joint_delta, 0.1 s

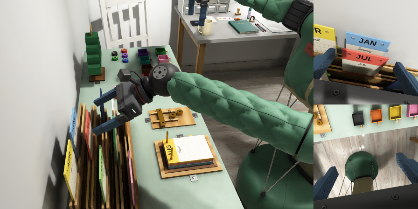R joints 107 52 -78 120 -68 106 -108, 608 -206 314, 0 0 -100, 0 -100 0, 110. L joints 98 42 -96 94 -139 53 -112, 1028 190 215, 88 -7 -47, -8 -100 0, 110. Torso joints 525. Camera 1006 752 684, -19 -76 -62, -97 24 1

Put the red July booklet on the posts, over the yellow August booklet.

L492499506498461489521500
